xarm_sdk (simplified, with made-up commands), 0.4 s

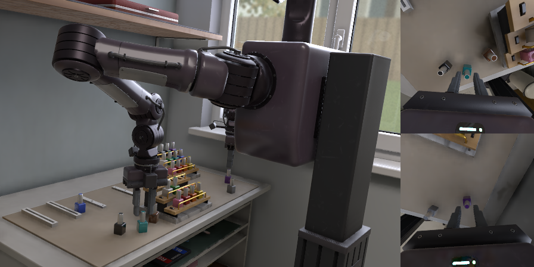R 469 -357 88, 0 0 -100, 52 -86 0, 29. L 335 208 68, -1 0 -100, -36 -93 0, 29. Base. Camera -401 857 470, 64 -75 -18, -74 -66 9
right.set_servo_cartesian([469.1, -356.8, 88.5, -179.9, -0.2, 31.2])
right.set_gripper_position(226)
left.set_servo_cartesian([335.2, 207.8, 67.7, 179.9, 0.4, -20.8])
left.set_gripper_position(225)
base.move(0.0, 0.0, 0.0)

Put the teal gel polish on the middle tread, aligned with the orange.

right.set_servo_cartesian([469.3, -356.1, 88.6, -179.9, -0.2, 31.2])
left.set_servo_cartesian([335.1, 208.8, 52.0, 180.0, -0.1, -20.7])
left.set_gripper_position(70)
base.move(-0.1, 0.0, 0.0)
